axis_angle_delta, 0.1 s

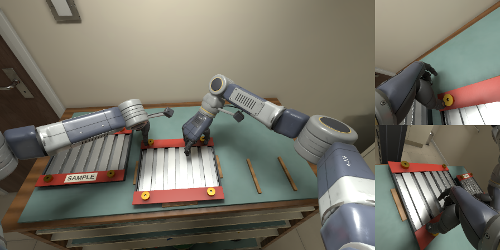R 513 -72 913, 0 0 -100, -57 82 0, 49, tips 19 3 124, 15 89 124, 6 43 74, -10 40 66, -21 39 60. L 597 119 911, -1 1 -100, -98 -18 1, 49, tips 10 -2 123, 15 -89 124, 6 -43 74, -10 -40 66, -21 -39 60. Base. Camera 112 -7 1455, 69 -5 -72, -8 -100 0

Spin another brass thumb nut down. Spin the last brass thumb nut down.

right position: 0.5 1.4 -0.1; rotation: 0.84 0.33 0.44 0.3; gripper: 4.4; thumb: -0.2 0.4 0.0; middle: 0.0 0.0 0.0; ring: 0.0 0.0 0.0; little: 0.0 0.0 -0.1
left position: 1.2 -0.9 0.0; rotation: -0.54 -0.73 0.42 0.3; gripper: 4.2; thumb: 0.3 -0.7 0.0; index: 0.0 0.1 0.0; middle: 0.0 0.0 0.0; ring: 0.0 -0.1 -0.1; little: 0.0 0.0 0.0
